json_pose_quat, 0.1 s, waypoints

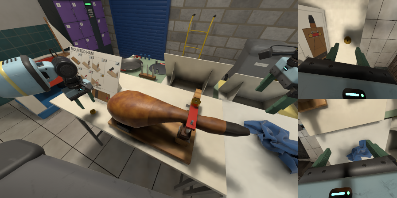R 531 -314 235, 0 0 -100, 98 -18 0, 110. L 463 431 83, 0 0 -100, -93 37 0, 51. Base. Head 14 45. Camera 187 20 479, 69 17 -70, 25 -97 0
{"right": {"position": [0.531, -0.314, 0.235], "rotation": [0.000, -0.768, -0.640, 0.002], "gripper": 0.110}, "left": {"position": [0.463, 0.431, 0.083], "rotation": [0.002, -0.559, 0.829, 0.001], "gripper": 0.051}, "base": [0.000, 0.000, 0.000], "head": [0.248, 0.779]}

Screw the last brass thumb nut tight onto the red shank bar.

{"right": {"position": [0.531, -0.314, 0.236], "rotation": [-0.001, -0.768, -0.640, 0.002]}, "left": {"position": [0.462, 0.430, 0.072]}, "head": [0.256, 0.781]}
